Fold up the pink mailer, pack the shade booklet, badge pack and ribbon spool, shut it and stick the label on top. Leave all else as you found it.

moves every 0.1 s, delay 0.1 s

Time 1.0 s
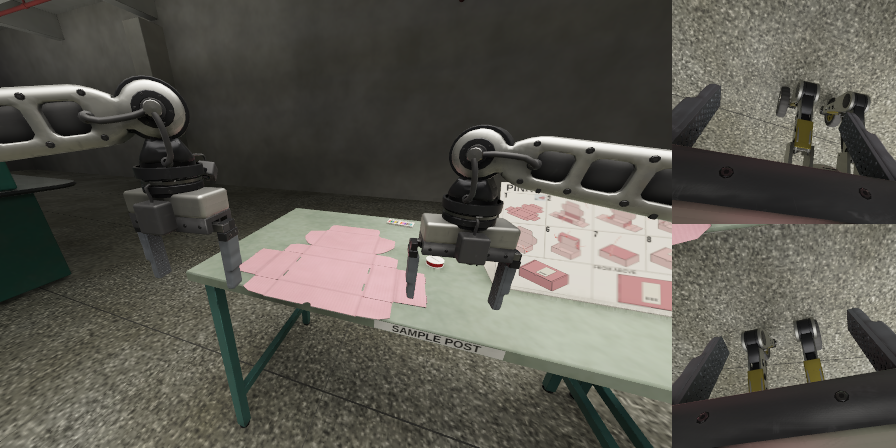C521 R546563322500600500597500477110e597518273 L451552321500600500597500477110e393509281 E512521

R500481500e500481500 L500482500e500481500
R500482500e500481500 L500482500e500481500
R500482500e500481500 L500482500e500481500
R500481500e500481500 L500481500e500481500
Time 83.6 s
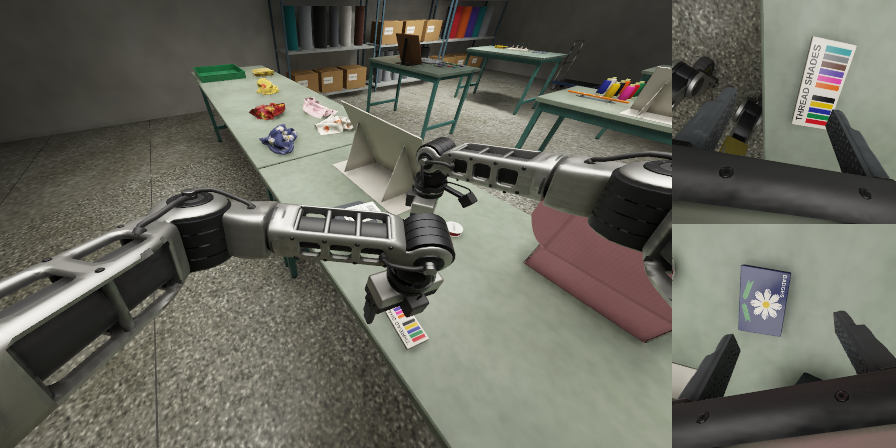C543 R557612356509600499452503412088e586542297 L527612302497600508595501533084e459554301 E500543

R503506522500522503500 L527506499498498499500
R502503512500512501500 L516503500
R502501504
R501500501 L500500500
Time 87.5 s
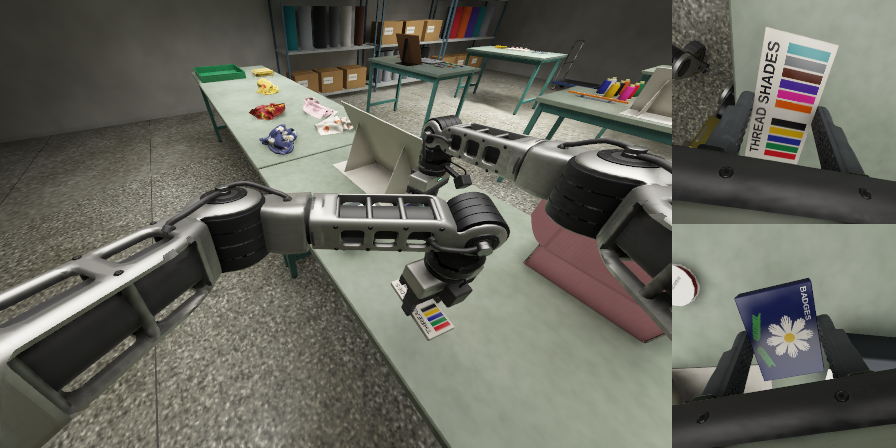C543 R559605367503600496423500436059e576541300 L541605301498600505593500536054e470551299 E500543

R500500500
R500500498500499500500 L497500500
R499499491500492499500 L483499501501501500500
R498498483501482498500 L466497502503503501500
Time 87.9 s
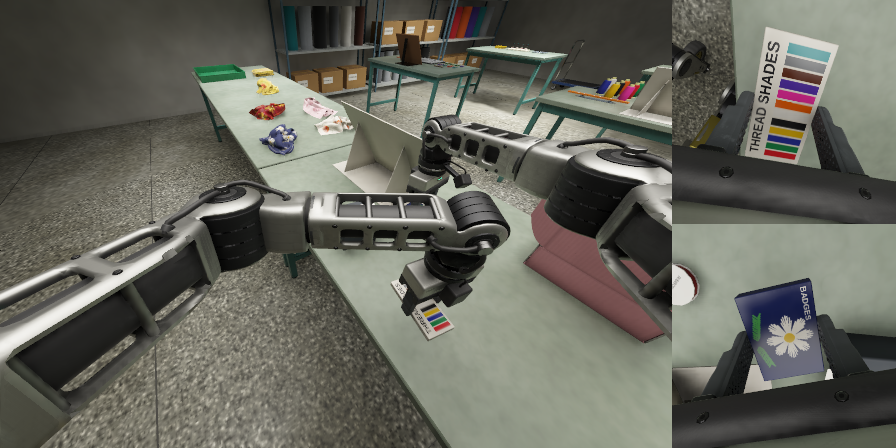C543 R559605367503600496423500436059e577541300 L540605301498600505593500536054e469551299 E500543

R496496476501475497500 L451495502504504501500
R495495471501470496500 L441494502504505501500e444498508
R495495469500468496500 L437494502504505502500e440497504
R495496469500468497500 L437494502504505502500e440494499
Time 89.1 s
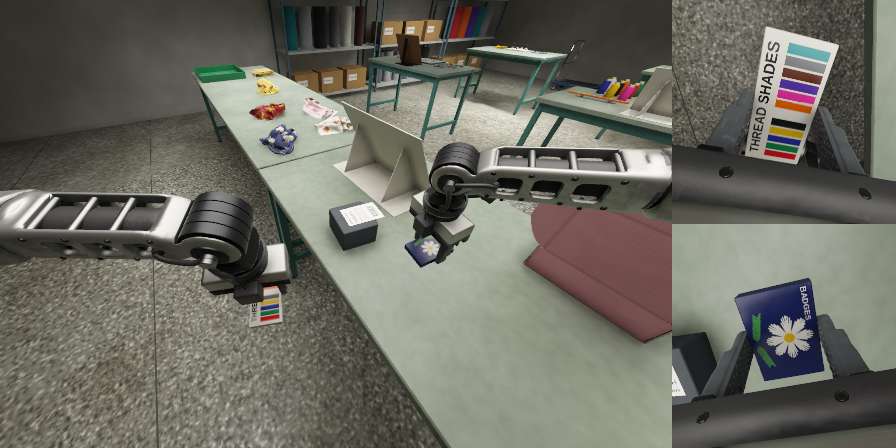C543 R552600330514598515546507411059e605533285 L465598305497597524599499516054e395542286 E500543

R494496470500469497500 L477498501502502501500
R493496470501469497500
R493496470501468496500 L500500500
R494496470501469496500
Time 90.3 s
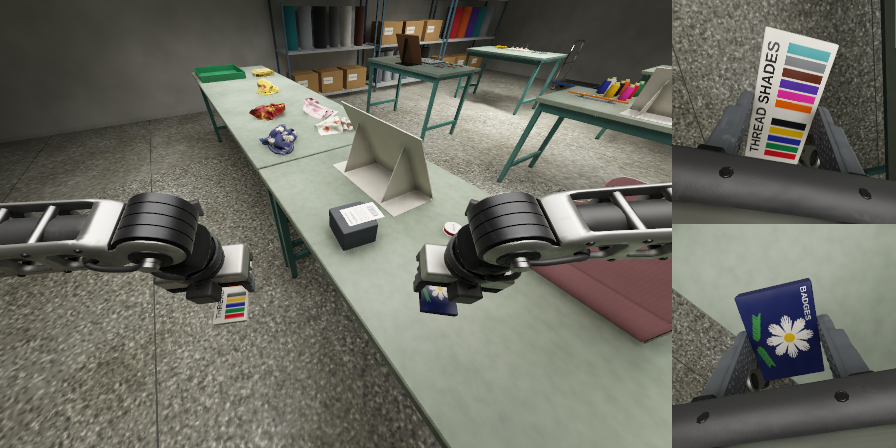C543 R546597304504596527599500485059e613529276 L454597306497596527599500512054e385540276 E500543

B498500498
B493500493
B485500484
B478500475
R501499499 B470501467
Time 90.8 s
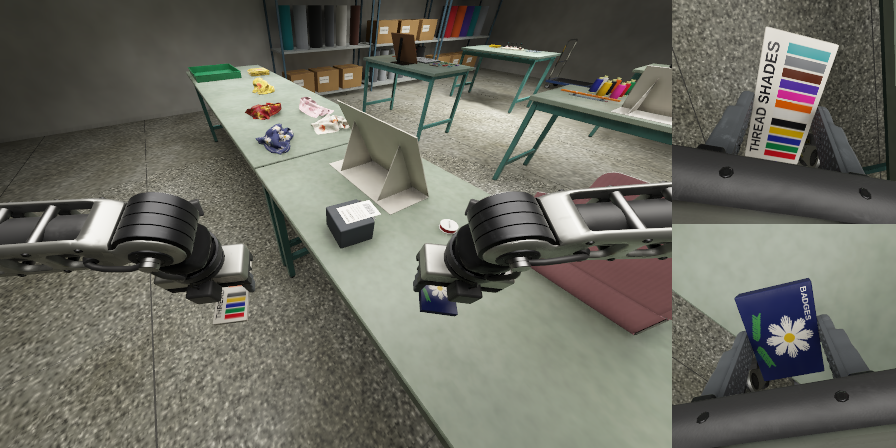C543 R546597304504596527599500485059e614529275 L454597306497596527599500512054e386540276 E500543

B463502460
B457502453
B452502447
R501500499 L501500500 B446503441
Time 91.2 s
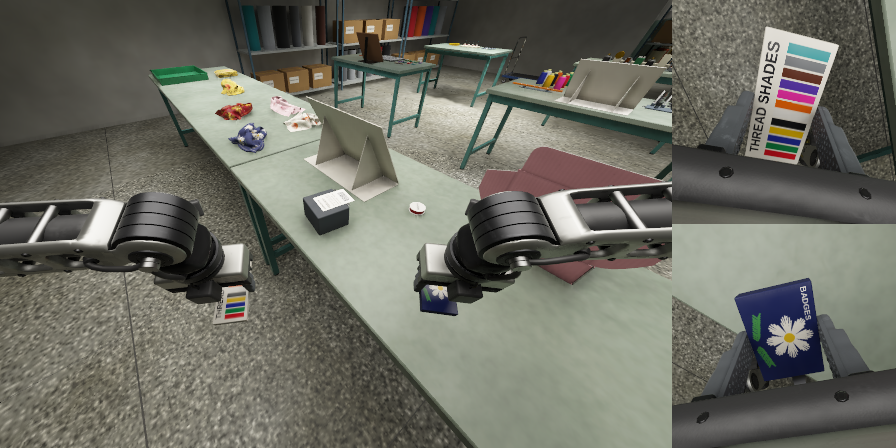C543 R547597305504596527599500485059e614529275 L454597306497596527599500512054e386540276 E500543

B441503436
L500499499 B438504432
B435505428
B432505425
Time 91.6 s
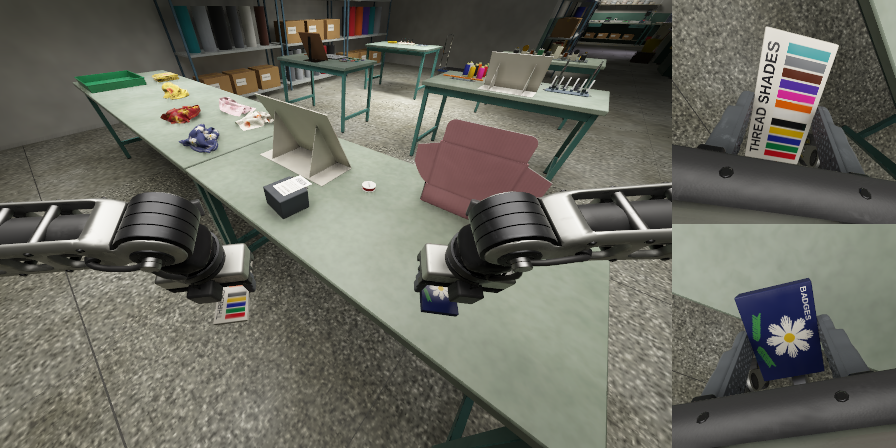C543 R547597304504596527599500485059e614530275 L454597306497596527599500512054e385540276 E500543

B431505423
B430505423
B430505423
B431505424
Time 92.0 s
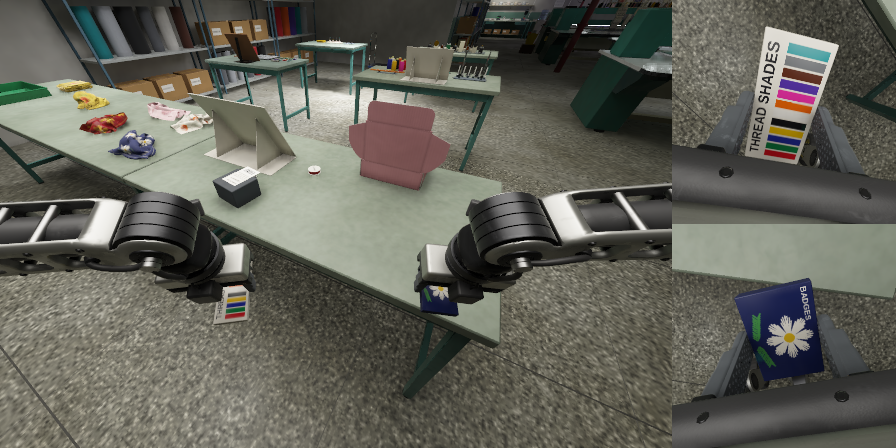C543 R547597304504596527599500485059e615530268 L454597306497596527599500512054e387540276 E500543

L500500500 B433505426
B436504429
B439504432
B443503437
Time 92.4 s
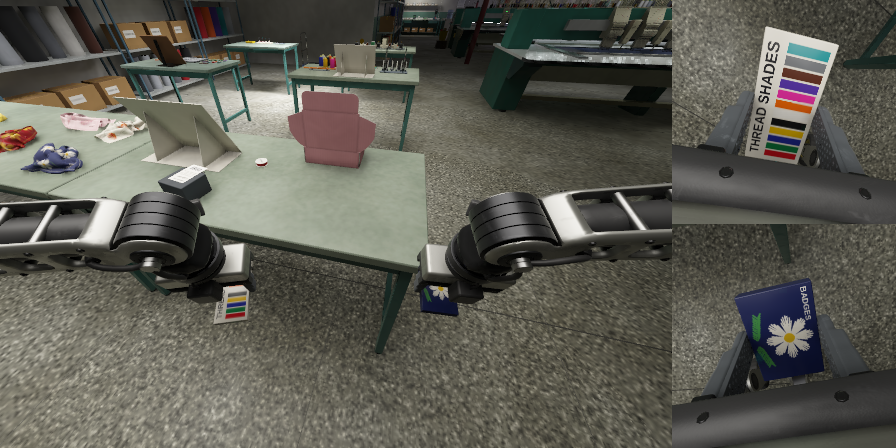C543 R547597304504596527599500485059e614530275 L454597306497596527599500512054e386540277 E500543

B448503442
B453502448
B459502455
L499500500 B466501462
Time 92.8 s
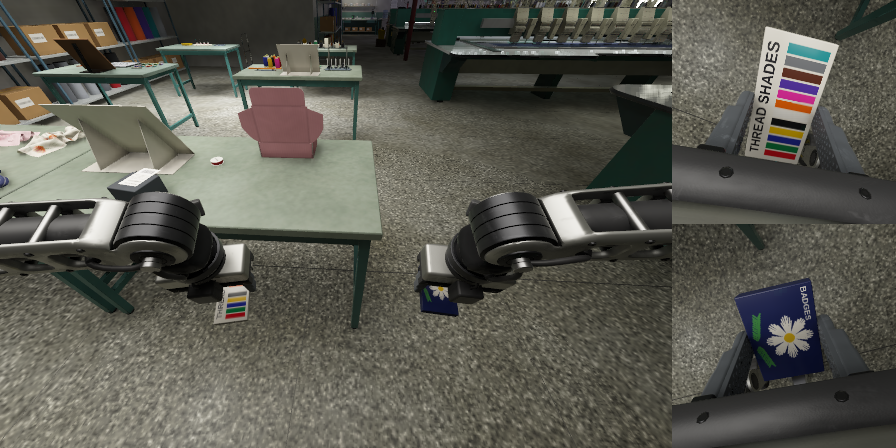C543 R547597304504596527599500485059e614530275 L454597306497596527599500512054e386540277 E500543

R499500501 B473501470
B480500478
B487500486
R499500501 L499500500 B495500493
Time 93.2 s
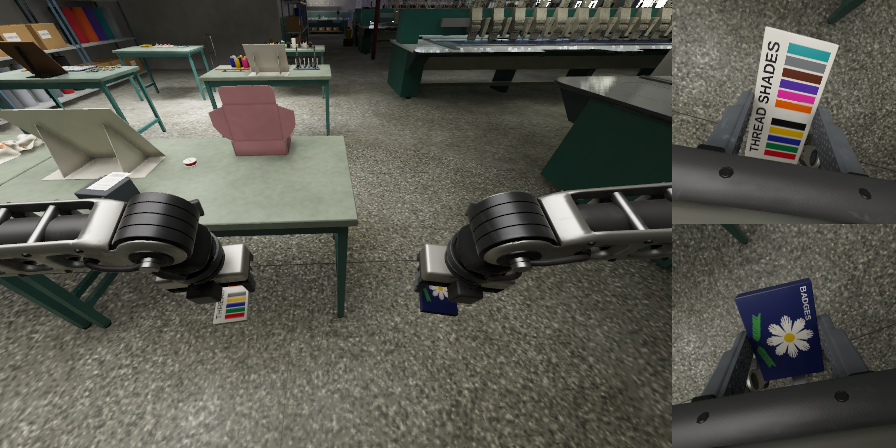C543 R547597305504596527599500485059e614530276 L454597306497596528599500512054e385540276 E500543

B503500494
B512500488
B521500478
L501501502 B530499468
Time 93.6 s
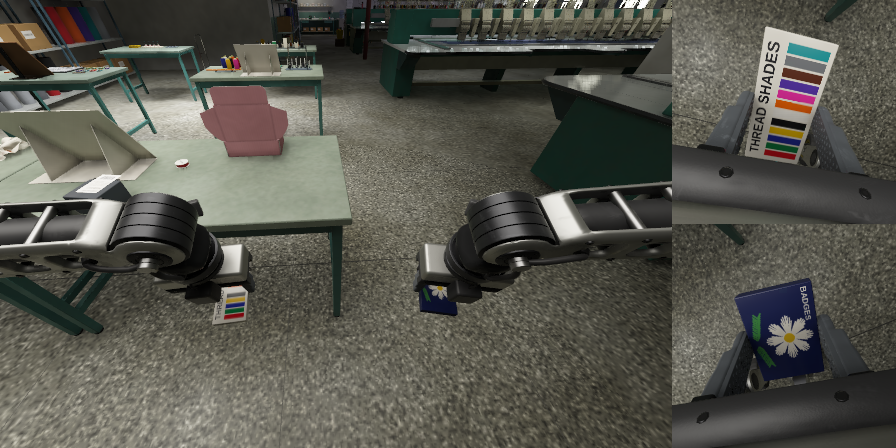C543 R546597305504596527599500485059e614530276 L454597306497596528599500512054e385540276 E500543

R501501500 B538498458
L501500501 B545498450
B552498443
B557497438
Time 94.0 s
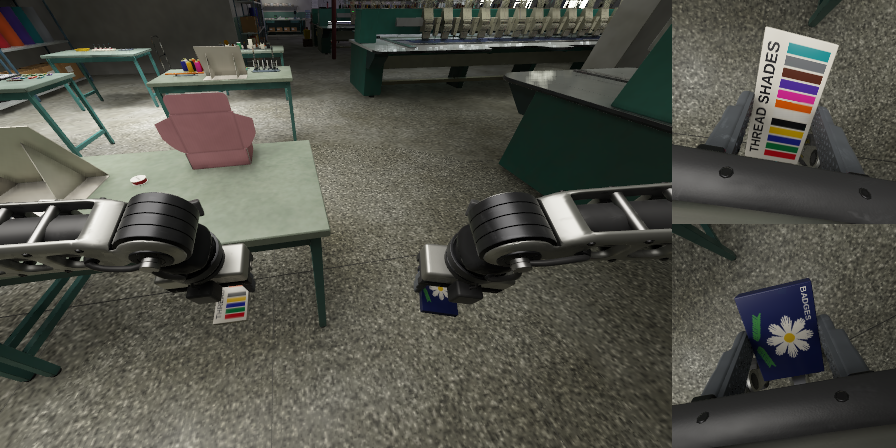C543 R547597304504596527599500485059e615530276 L454597306497596527599500512054e387540281 E500543

B562496433
B565495429
B567495426
R501500500 L501500500 B568495425
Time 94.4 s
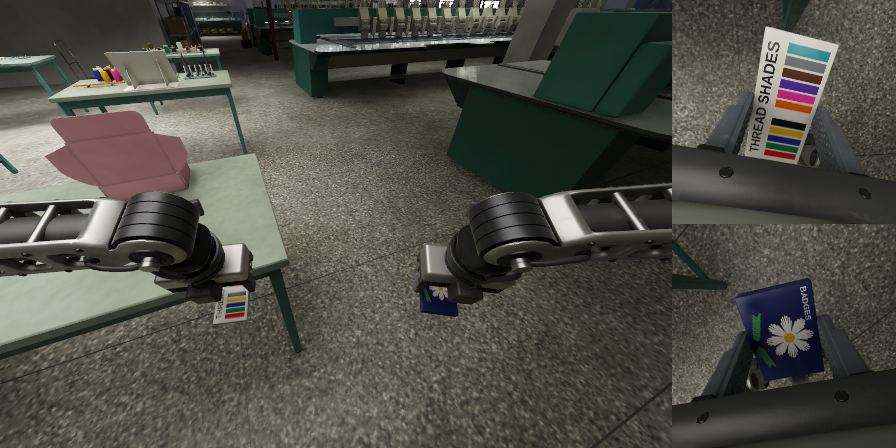C543 R547597304504596527599500485059e614530275 L454597306497596527599500512054e386540276 E500543

B567495426
B566496428
B563496431
B559496434
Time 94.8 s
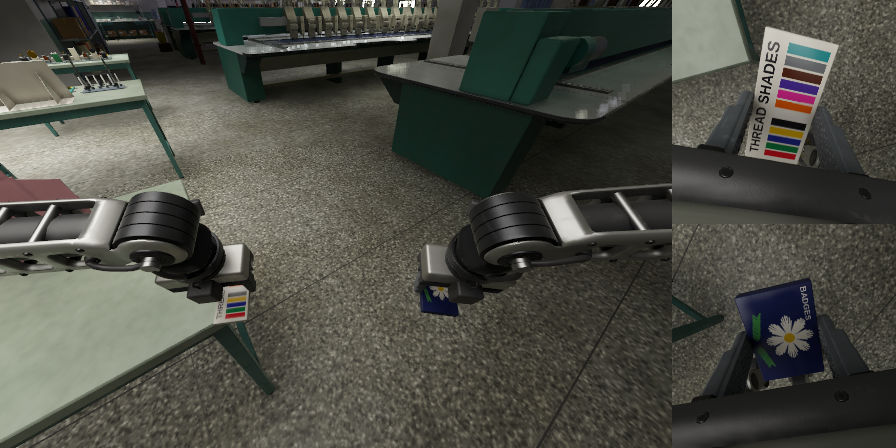C543 R547597304504596527599500485059e614530275 L454597306497596527599500512054e386540276 E500543

B554497440
B549498447
B542498454
B534498463
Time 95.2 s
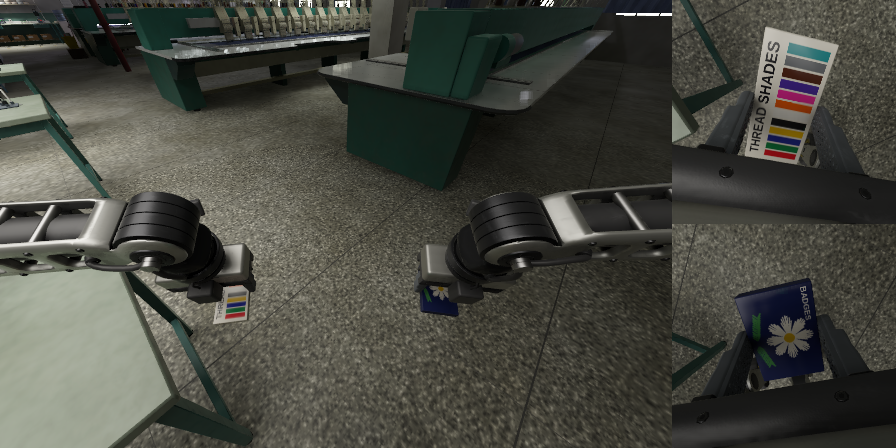C543 R547597304504596527599500485059e614530275 L454597306497596527599500512054e386540276 E500543

R500499500 L500499499 B525499472
B517500481
R499499499 B508500491
R499500499 L499500499 B506500501
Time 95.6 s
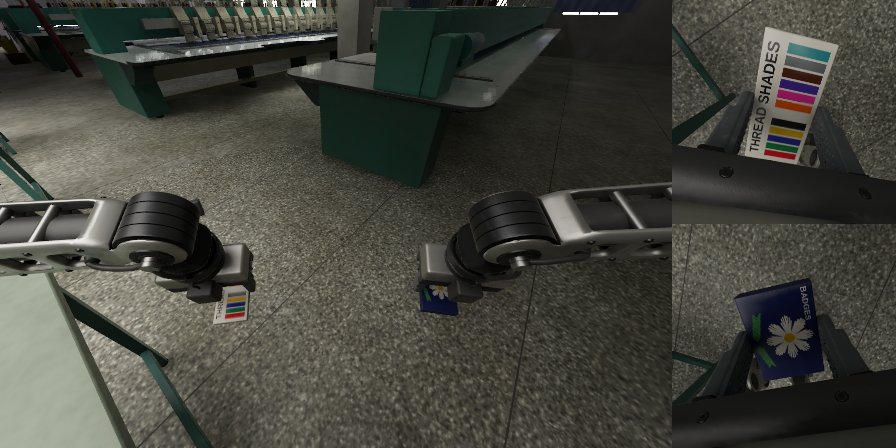C543 R547597305504596527599500485059e613529275 L454597306497596527599500512054e385540276 E500543

B512501509
B524501517
L499501502 B536501524
B547501531
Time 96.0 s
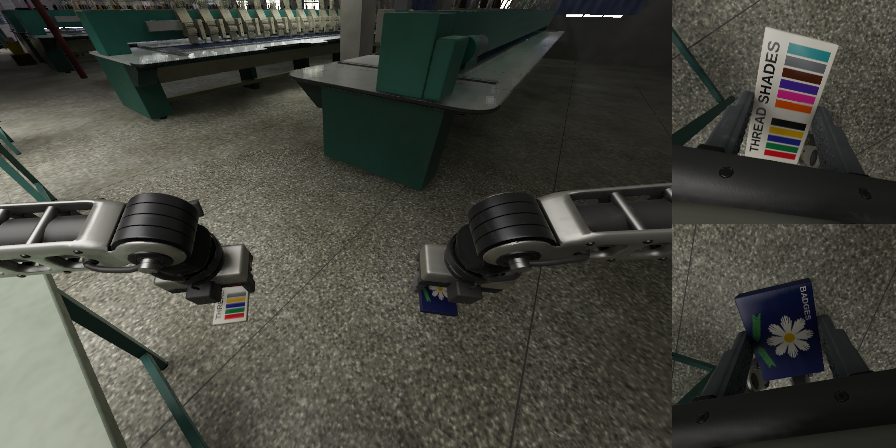C543 R546597305504596527599500485059e613530276 L454597306497596528599500512054e385540277 E500543

R499500501 B555501536
B560502539
B563503541
L499500500500499500500 B564503543
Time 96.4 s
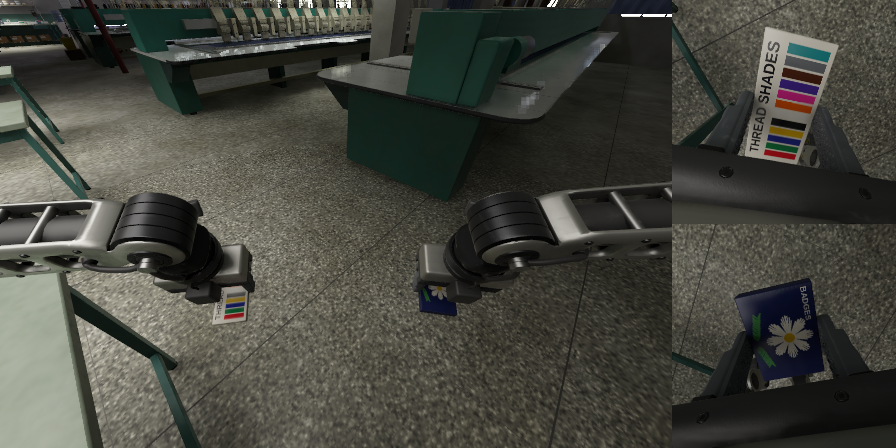C543 R546597305504596527599500485059e612530281 L454597306497596528599500512054e384540278 E500543

B563502543
B559502540
B554502536
B547502532
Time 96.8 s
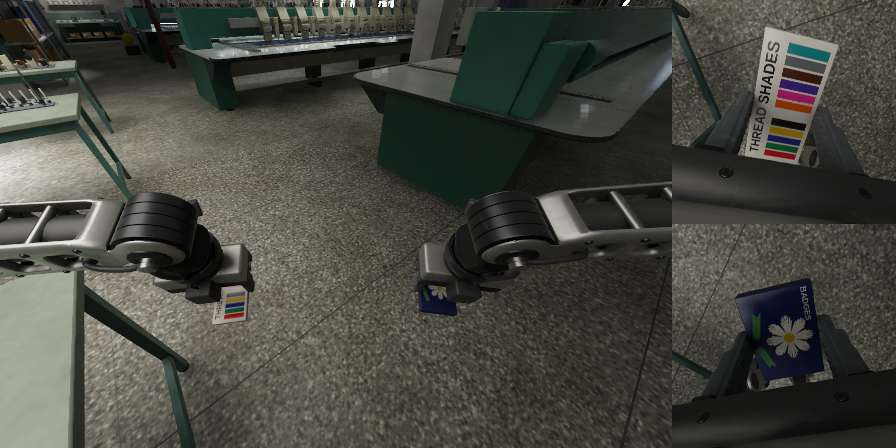C543 R546597304504596527599500485059e613529276 L454597306496596527599500513054e385540275 E500543

B538501526
B527501519
B516500511
R501499498 L501499499
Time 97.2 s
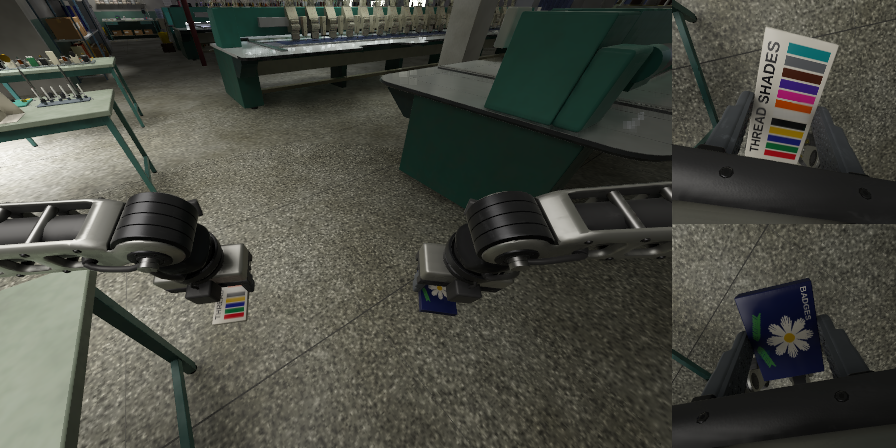C543 R546597304504596527599500485059e613529277 L454597305497596527599500513054e385540276 E500543

hold
hold
hold
hold
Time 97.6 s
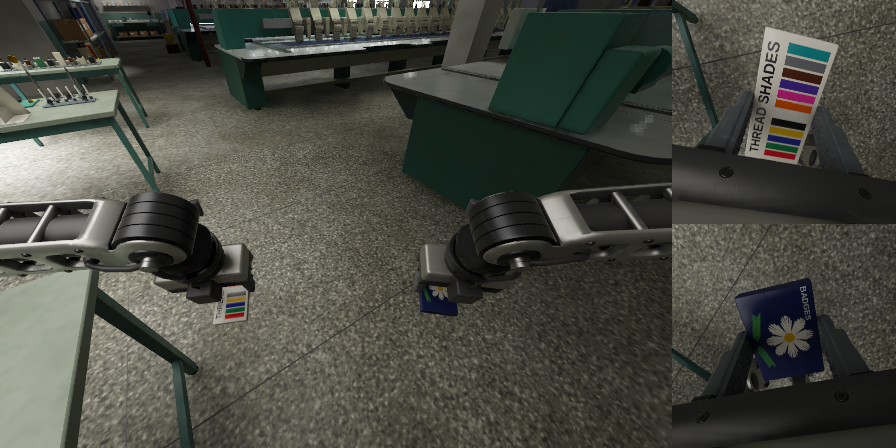C543 R546597305504596527599500485059e613530276 L454597306496596528599500513054e385540276 E500543

hold
hold
hold
B503500502
B508500505
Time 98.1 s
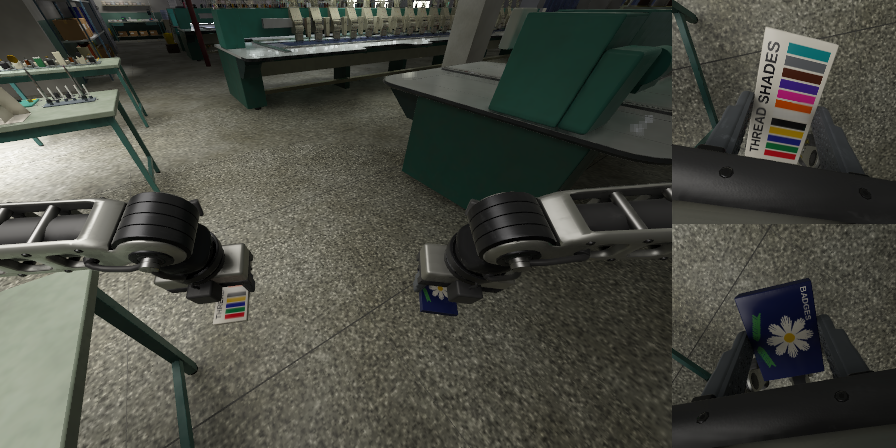C543 R546597304504596527599500485059e613530276 L454597306496596527599500513054e386540276 E500543

B514500509
B519500512
B523500514
B528501517
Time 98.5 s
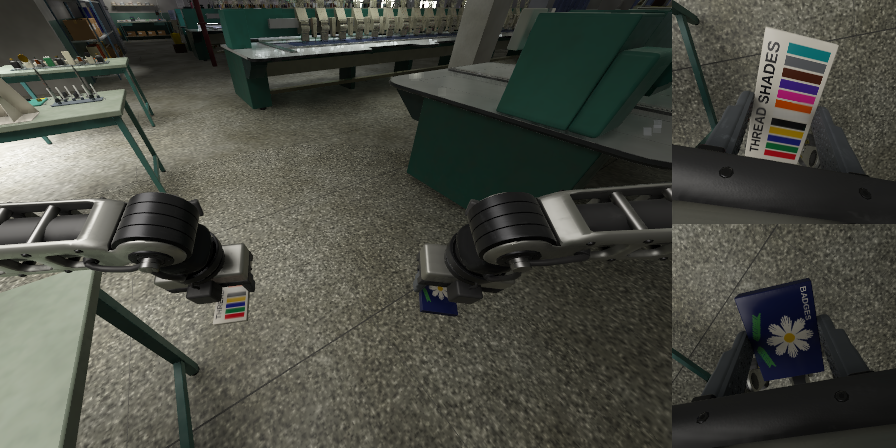C543 R546597304504596527599500485059e613530278 L454597306496596528599500513054e385540277 E500543

B533501521
B537501524
B542501526
B546501528
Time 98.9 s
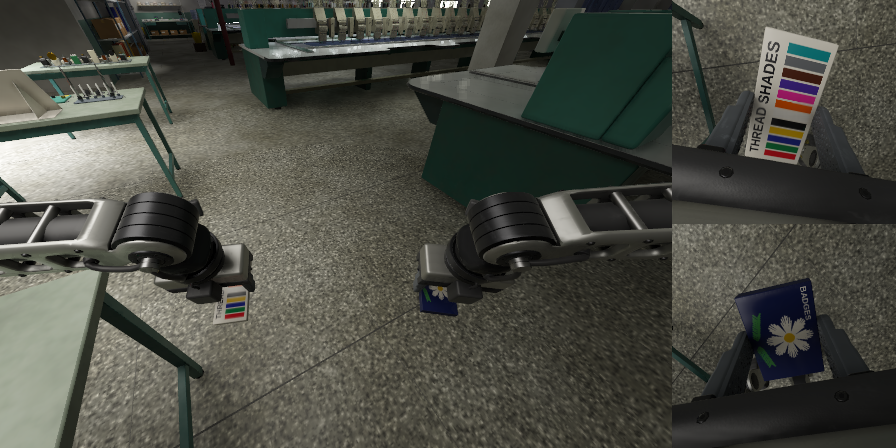C543 R546597304504596527599500485059e613530276 L454597306496596527599500513054e385540276 E500543

B549501531
B553502534
B557502536
R499500501 L499500500 B560502537
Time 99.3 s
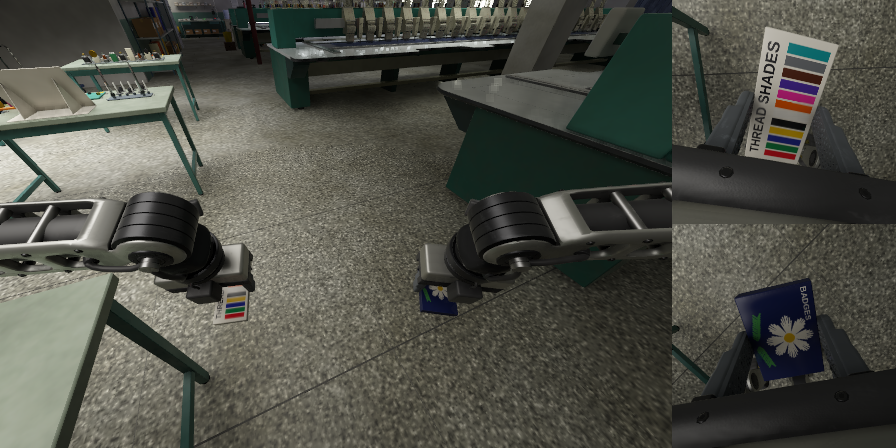C543 R546597305504596527599500485059e613530276 L454597306496596528599500513054e385540276 E500543

B562502539
B565502541
B567503542
B569503543
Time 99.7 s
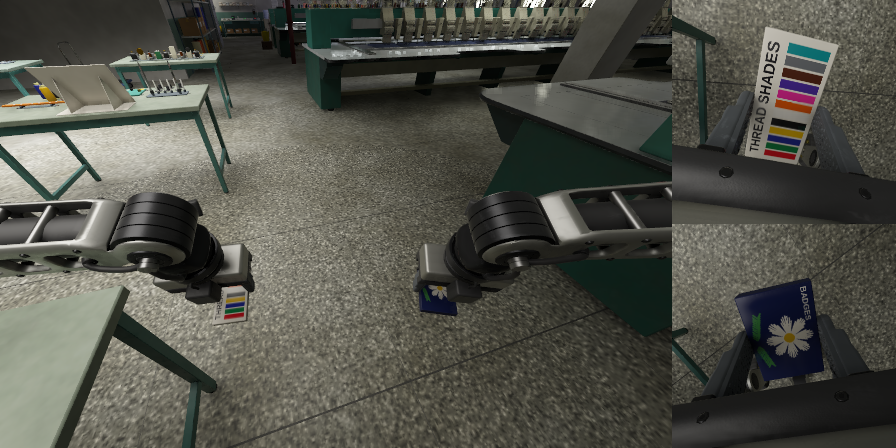C543 R546597305504596527599500485059e612530281 L454597306496596527599500513054e384540278 E500543

B570503544
B572503545
B573503546
B573503546
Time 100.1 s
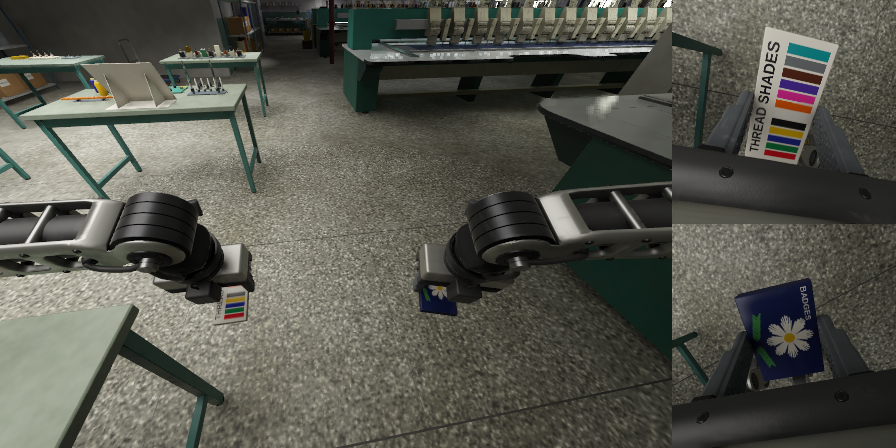C543 R546597305504596527599500485059e613530276 L454597306496596528599500513054e385540276 E500543

B573503546
B573503546
B573503546
B572503545
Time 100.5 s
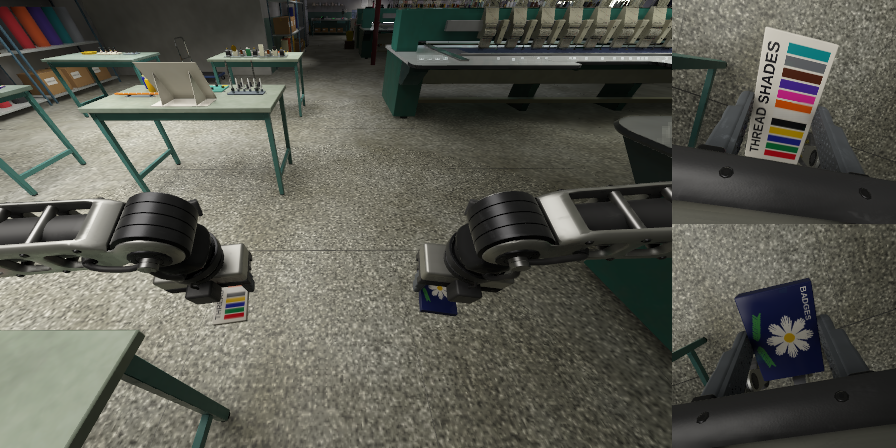C543 R546597305504596527599500485059e613530276 L454597306496596527599500513054e385540276 E500543

B570503544
B568503543
B567503542
B565503541
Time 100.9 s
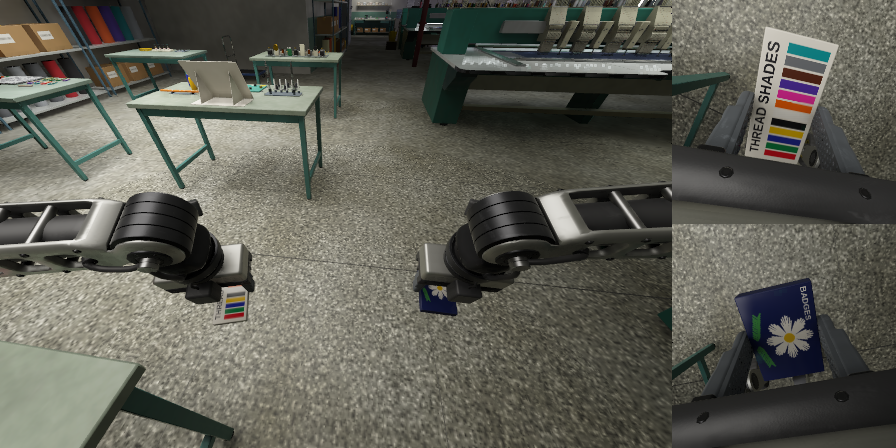C543 R546597305504596527599500485059e613530276 L454597306496596527599500513054e385540276 E500543

B562502539
B559502537
B556502535
B552502533
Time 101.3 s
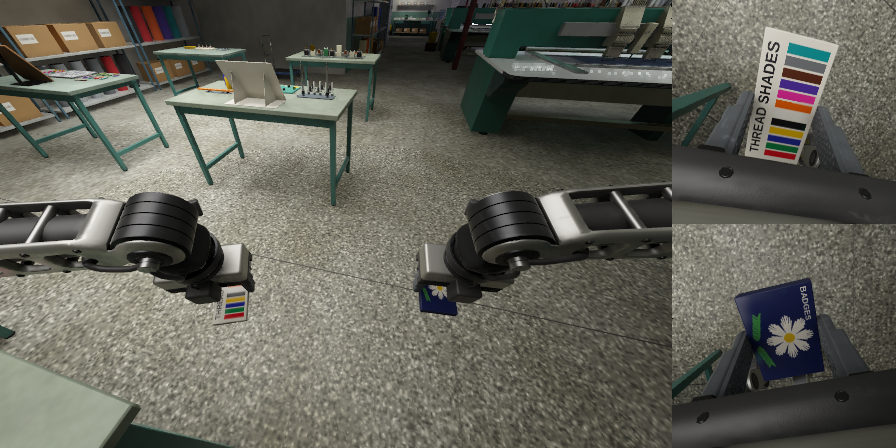C543 R546597305504596527599500485059e613530276 L454597306496596527599500513054e385540276 E500543

B549501531
B545501529
B541501526
L500500500 B536501523
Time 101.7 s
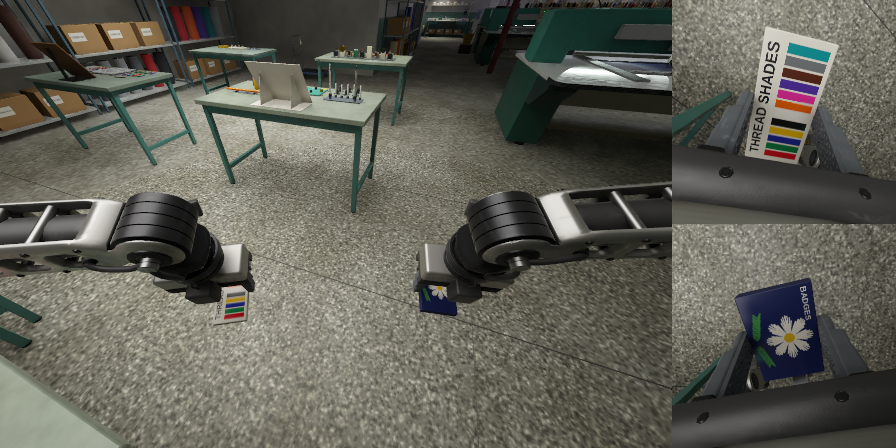C543 R546597305504596527599500485059e613530276 L454597306496596527599500513054e385540276 E500543

B532500520
B527500517
R501500499 B522500514
B518500511
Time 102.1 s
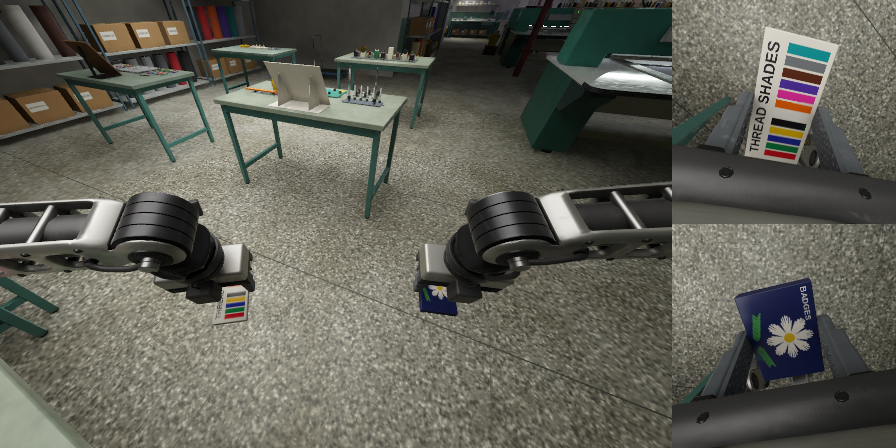C543 R546597304504596527599500485059e613529276 L454597306496596527599500513054e385540276 E500543

B513500508
B507500505
B503500502
B504500504
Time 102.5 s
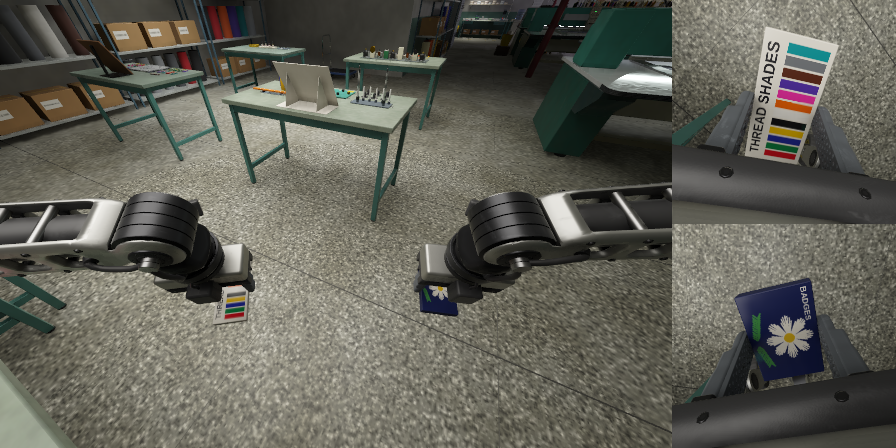C543 R547597304504596527599500485059e613530275 L454597306496596527599500513054e385540276 E500543

B510500511
B519501520
B526501528
R499500502 B533501535
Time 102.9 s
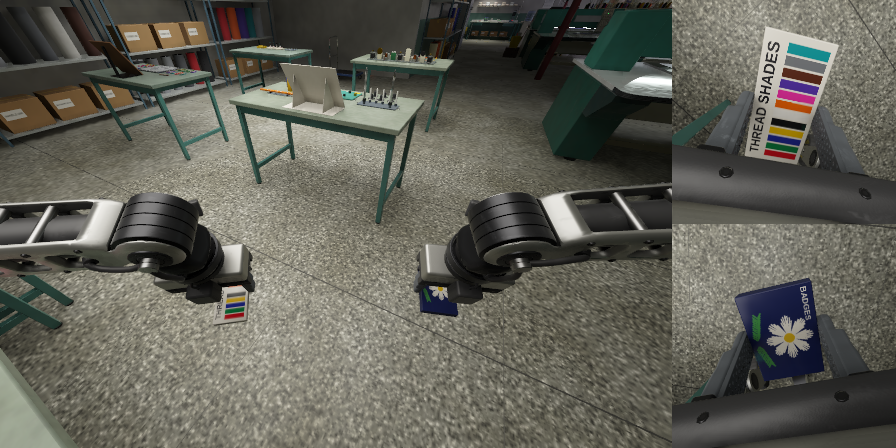C543 R546597305504596527599500485059e613530278 L454597306496596528599500513054e385540277 E500543

B539501541
B544502548
B549503554
R499500500 L499500500 B554503559
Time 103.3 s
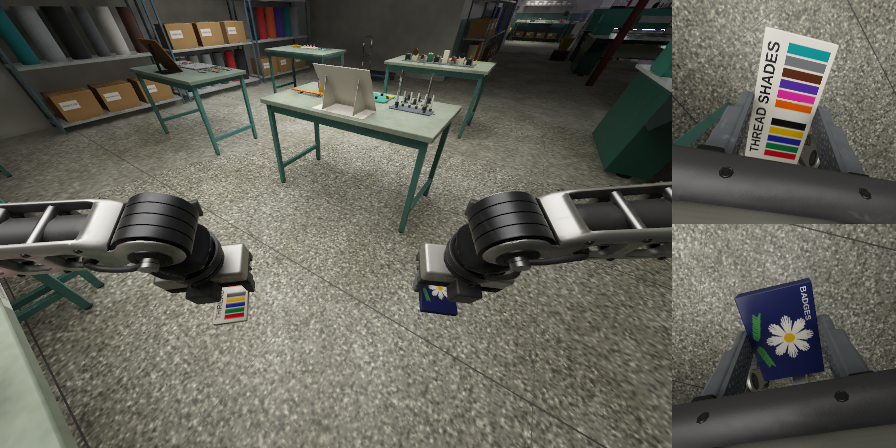C543 R546597305504596527599500485059e613530276 L454597306496596528599500513054e385540276 E500543

B559503564
B563504568
B566504571
B568505574
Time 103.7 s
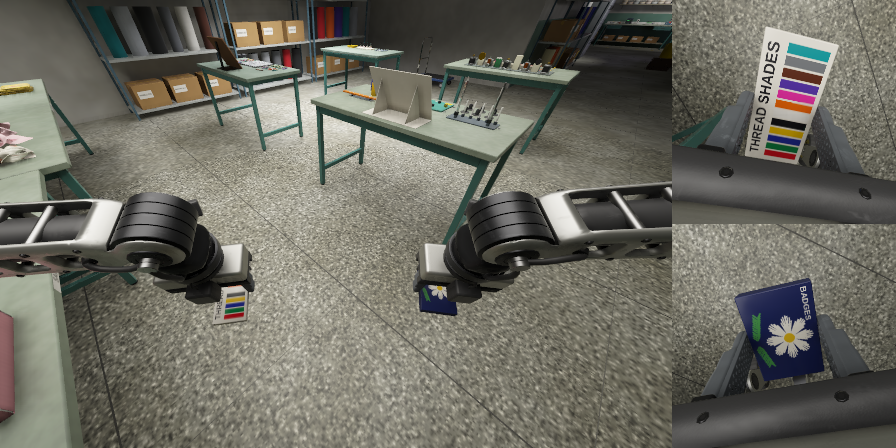C543 R546597305504596527599500485059e613530276 L454597306496596528599500513054e385540276 E500543

B569505576
B570505577
B570505577
B570505576
